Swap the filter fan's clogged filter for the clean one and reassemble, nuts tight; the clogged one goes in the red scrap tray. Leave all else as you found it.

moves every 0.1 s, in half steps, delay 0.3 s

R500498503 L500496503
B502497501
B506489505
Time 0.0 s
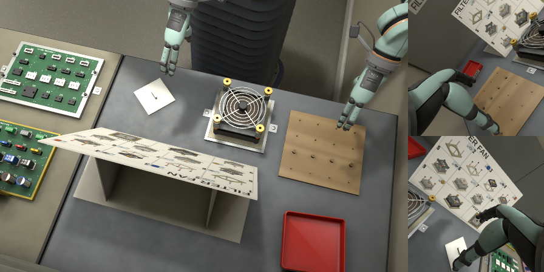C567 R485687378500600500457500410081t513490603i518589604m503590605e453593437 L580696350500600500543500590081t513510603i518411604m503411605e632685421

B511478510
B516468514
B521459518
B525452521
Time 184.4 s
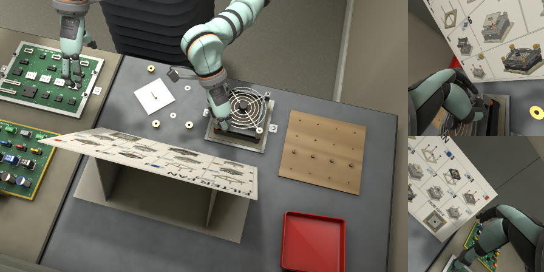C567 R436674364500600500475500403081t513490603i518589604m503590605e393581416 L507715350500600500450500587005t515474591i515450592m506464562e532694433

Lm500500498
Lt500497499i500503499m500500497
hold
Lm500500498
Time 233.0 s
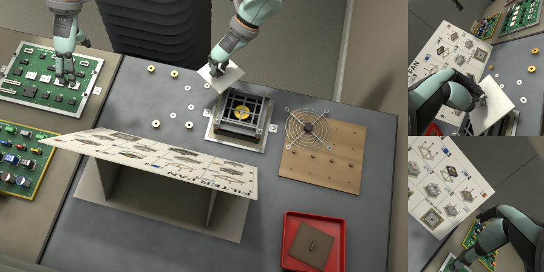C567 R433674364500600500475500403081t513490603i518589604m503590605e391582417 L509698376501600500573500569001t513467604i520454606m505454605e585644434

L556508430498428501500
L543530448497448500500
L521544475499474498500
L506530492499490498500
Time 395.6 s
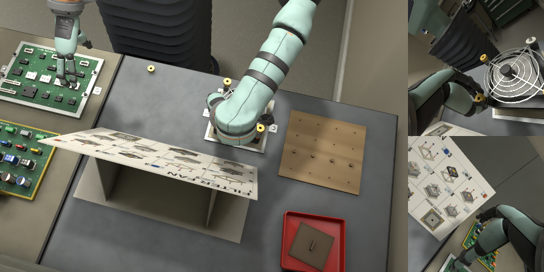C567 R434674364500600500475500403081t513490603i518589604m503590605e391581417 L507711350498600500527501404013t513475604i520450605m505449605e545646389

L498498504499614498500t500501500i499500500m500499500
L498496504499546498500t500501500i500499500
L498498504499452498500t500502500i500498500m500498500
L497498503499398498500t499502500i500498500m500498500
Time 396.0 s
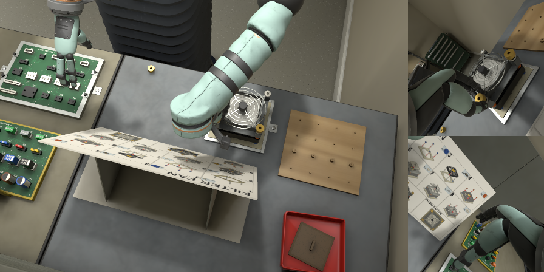C567 R434674364500600500475500403081t513490603i518589604m503590605e391581417 L507711350499600501442500418014t513475604i520449605m505448605e536646385

L498496501499384498500t500502500i500498500m500497500
L500496503500384500500
L501496504500384500500t500500499i500499500
L501496504500382500500t500499500i500499500m500499500
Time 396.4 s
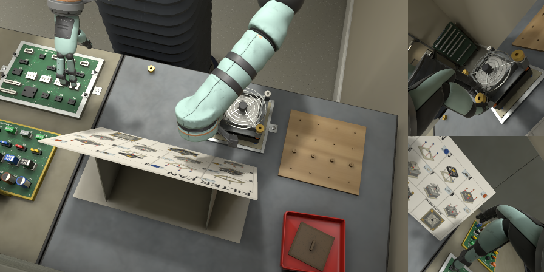C567 R434674364500600500475500403081t513490603i518589604m503590605e391581417 L506711350499600500476500403019t513478604i520447605m505446605e536645385

L500496503500382500500i500498500m500499500
L500496503498382501500i500498500e586496553
L500496503498382501500
L500496503498384501500
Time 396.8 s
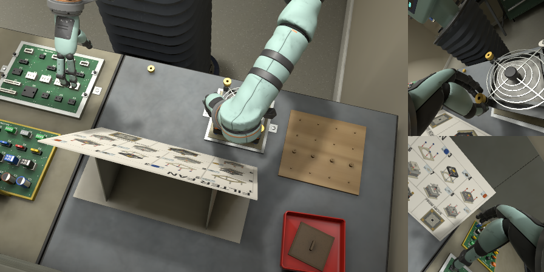C567 R434674364500600500475500403081t513490603i518589604m503590605e391581417 L506711350500600500561500421021t513478604i520446605m505444605e548645390

L500498503497384500500t500501500e565466550
L498496504497396500500
L497496505498412501500
L497496505498422501500
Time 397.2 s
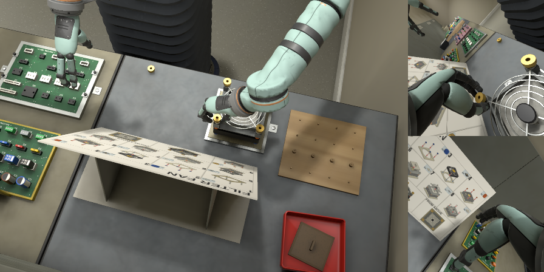C567 R434674364500600500475500403081t513490603i518589604m503590605e391581417 L507711350501600500600499498021t513477604i520444605m505444605e566643402

L495496507500426503500e513504518
L495496507500424503500e513552534
L500496503498420501500e504572533
L501496502499406498500
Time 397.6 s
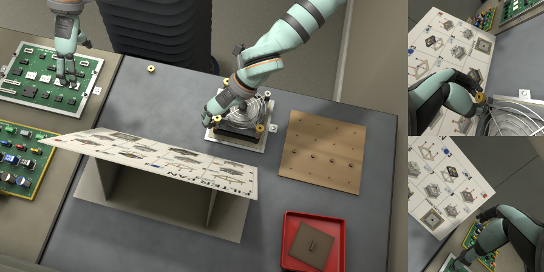C567 R434674364500600500475500403081t513490603i518589604m503590605e391581417 L507711350501600500580499560022t513478604i520444605m505444605e573634407

L500496500499392498500
L499496498496384498500
L497496500497380497500t500499500i500501500m500501500
L498496501500380497500t500495500i500505500m500505500
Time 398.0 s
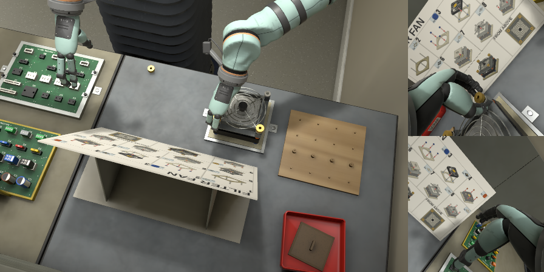C567 R434674364500600500475500403081t513490603i518589604m503590605e391582417 L507711351500600502526499597022t513478604i520444605m505444605e574646413

L498496504500384497500
L498496504499420496500t500495500i500505500m500505500
L497496503499468496500t500501500i500505500m500505500
Lt501496499i499502499m500501499
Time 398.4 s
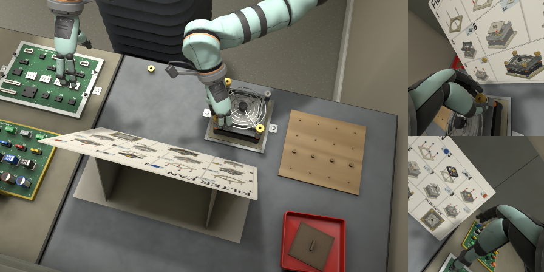C567 R433674364500600500475500403081t513490603i518589604m503590605e391582417 L507711350499600501440499580018t513477605i520446605m505446605e559665410

L498498504502500499500t502490497i499503498m500503498
L498498504t502484495i498505498m500505497
Lt501489497i499504499m500504498
L500496503500534500500
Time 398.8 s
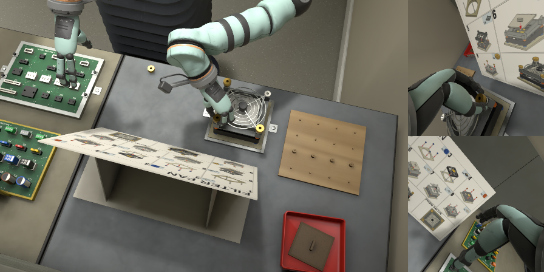C567 R434674364500600500475500403081t513490603i518589604m503590605e391581417 L507711350500600500422500563015t512476605i520449605m505448605e549672409

L500496503500582500500t501491498
L500496503500610500500
L500496503500618500500t501489497i499505498m500505498e589412519
L500496503501620502500t501488496i499506498
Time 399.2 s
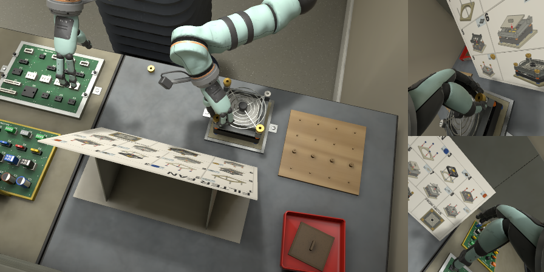C567 R433674364500600500475500403081t513490603i518589604m503590605e391581417 L506711350500600501435500576014t513474604i520448605m505448605e552670409

L497496503501620502500t500487496i499507498m500506498
L497496503500610503500t500488496
L497496503500594503500e514428483
L498496504501586502500
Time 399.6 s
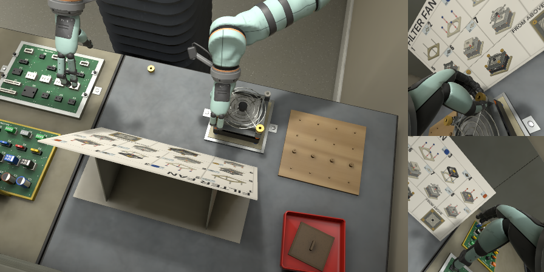C567 R434674364500600500475500403081t513490603i518589604m503590605e391581417 L507711351501600501518499598013t513473604i520448605m505448605e570653413

L500496503500582500500
L500496500498580501500e486506483
L500496503498584501500
L498496504500598500500
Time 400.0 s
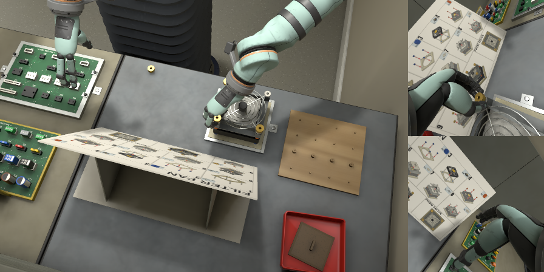C567 R434674364500600500475500403081t513490603i518589604m503590605e391581417 L507711351501600501578499563013t512474604i520448605m506448605e574637410

L498496504500612500500
L498496504501616502500
L498496504500616500500
L498496504499618498500
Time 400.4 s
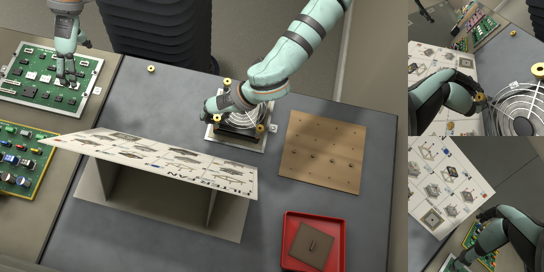C567 R434674364500600500475500403081t513490603i518589604m503590605e391581417 L507711350501600500600499498013t513473604i520448606m506448605e569641405

L498496504500618497500
L498496504500618497500
L500496506497618497500
L501496504497618497500
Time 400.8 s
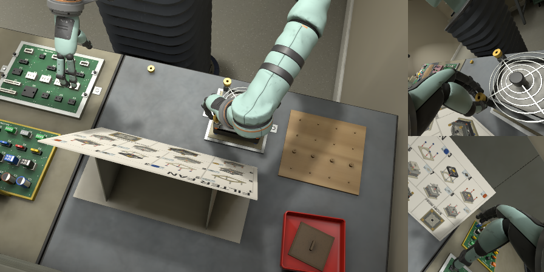C567 R434674364500600500475500403081t513490603i518589604m503590605e391581417 L506711350498600500561501421013t513474604i520448606m506449605e553647393

L501496504499618496500t500491497i499505498m499504498
L500496503499616498500t500497499i500502499m500501499e475492489
L500496503499600498500t500501500i500499500m500499500
L500496503499518498500t500501500i500498500m501499500
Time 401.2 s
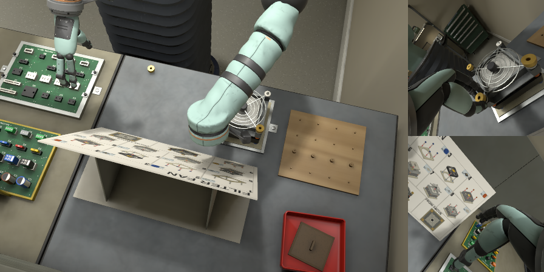C567 R433674364500600500475500403081t513490603i518589604m503590605e391581417 L506711350499600500476500403013t513474604i520448605m506449605e538646386

L500498503500428500500t500501500i500498500m500498500
L500498503500390500500t500502500i500497500m500497500
L500496503500382500500
L500496503500380500500
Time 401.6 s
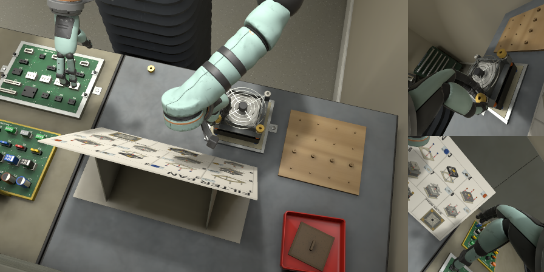C567 R434674364500600500475500403081t513490603i518589604m503590605e391581417 L506711350499600500442500418017t512476604i521447605m506448605e535645385

L498496504500380500500i500498500m500498500
L498494504500380500500
L500496503498382501500
L500496503498382501500
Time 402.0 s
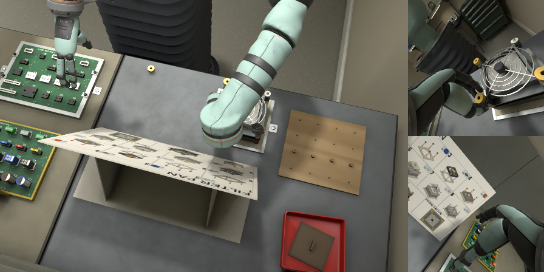C567 R434674364500600500475500403081t513490603i518589604m503590605e391581417 L506711350500600500526500404021t513478604i521444605m505445605e541644386

L500496503500380503500
L500496503500380503500
L500494500498384501500e561462548
L498494501498400501500
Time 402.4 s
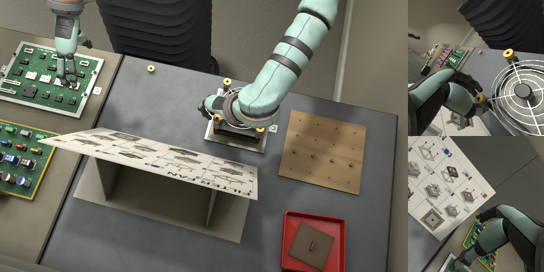C567 R434674364500600500475500403081t513490603i518589604m503590605e391581417 L506711350501600500592499460022t513478604i521443605m505444605e558644396

L498496504498416501500
L498496504498424501500
L494494505500426503500e514512520
L494496505500422503500e511562535
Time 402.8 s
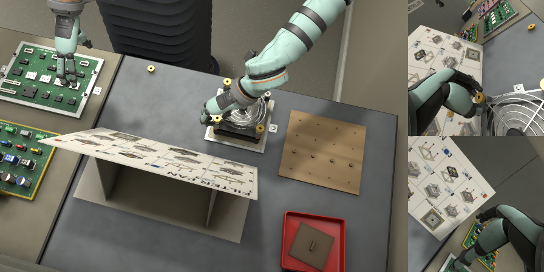C567 R434674364500600500475500403081t513490603i518589604m503590605e391581417 L507711350502600500592498538022t513478604i521443605m505444605e571637406

L498496501497416500500e501578533
L502494499497404500500
L502496499497390500500
L500496500499382498500
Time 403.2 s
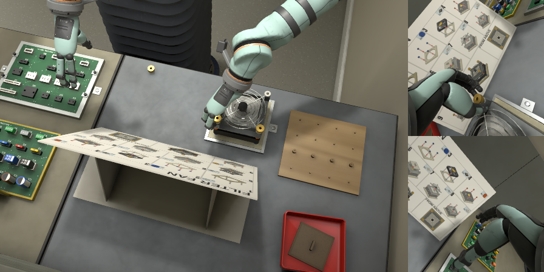C567 R434674364500600500475500403081t513490603i518589604m503590605e391582417 L506711351501600501556498583023t513478604i521443605m505444605e574640411

L498496501499380498500t500498500i499502500m500502500
L498498501499380498500t500495500i499505500m500505500
L497496503499388496500
L497496503500430494500t500496500i500505500m500505500
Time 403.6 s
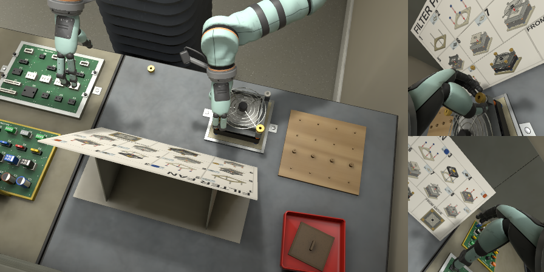C567 R434674364500600500475500403081t513490603i518589604m503590605e391581417 L507711351499600501476499597022t513478604i521443605m505444605e568656412

L497496503500476497500t500501500i500505500m499500500
Lt501495499i500502499m500502499
Lt502490497i499503498m500505497
L498498504i499503498m500505498
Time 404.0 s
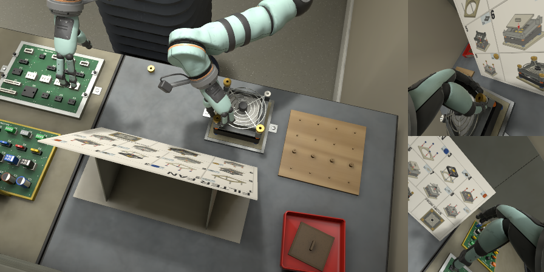C567 R433674364500600500475500403081t513490603i518589604m503590605e391581417 L506711350500600500422500563016t512475605i520447606m506447606e549672409

Lt502490498i499505499
hold
L498496504500498500500
hold
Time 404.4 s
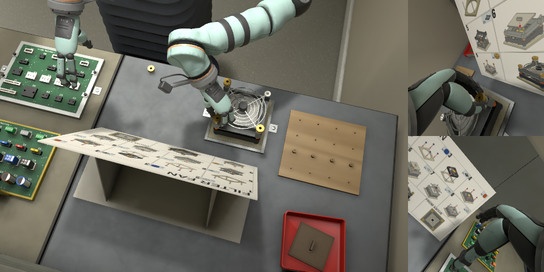C567 R434674364500600500475500403081t513490603i518589604m503590605e391581417 L507711350500600500422500563014t512474604i520448605m505448605e549673409

hold
L500498503500550500500
L498498501500600500500t501493498
L500496503500616500500t500494498i499505498m500503499
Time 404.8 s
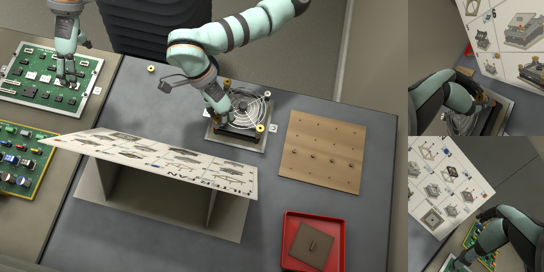C567 R434674364500600500475500403081t513490603i518589604m503590605e391581417 L506711350500600500422500562014t512474605i520447606m505448605e548673409

L500496503500618500500e584412519
L497498503500620500500i499504498
L497498503501618502500
L497496505501606502500
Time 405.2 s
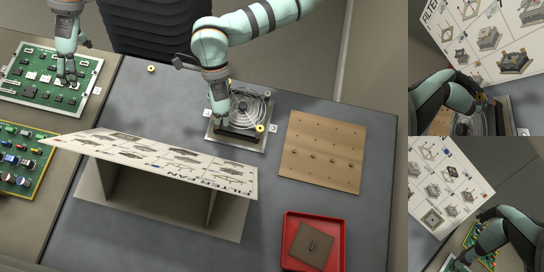C567 R434674364500600500475500403081t513490603i518589604m503590605e391581417 L507711351501600500480500598014t513474604i520447606m505448605e564661411

L498496504500592503500t500495498i500504499e509430479
L500496503500584503500t501495499m500503499
L501496502500580500500
L498496501500580500500e484516484
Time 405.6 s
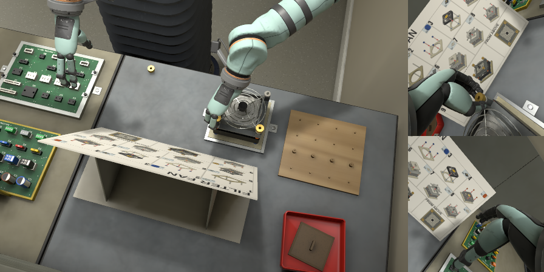C567 R434674364500600500475500403081t513490603i518589604m503590605e391581417 L506711351501600500559499580014t512474604i520447605m505448605e574643412

L497496503500586500500t500496499
L498496504501602502500
L498496504501614502500
L498496504500618500500t499495499
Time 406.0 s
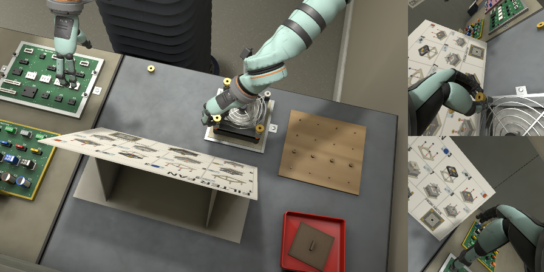C567 R433674364500600500475500403081t513490603i518589604m503590605e391581417 L507711350501600500595499532014t513474604i520447605m505448605e572637408

L498496504500618500500
L498496504500618500500
L498496504499618498500
L498496504497618497500
